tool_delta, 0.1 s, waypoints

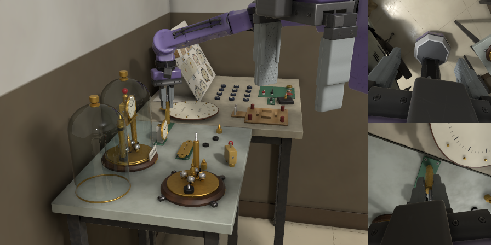R -67 472 1350, 0 100 0, 96 0 29, 14. L 121 137 446, 0 100 0, -44 0 90, 94. Base. Camera 551, -1 37 93, 100 2 0

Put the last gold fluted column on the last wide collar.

R488498449500500451486 L500499499 B500500500
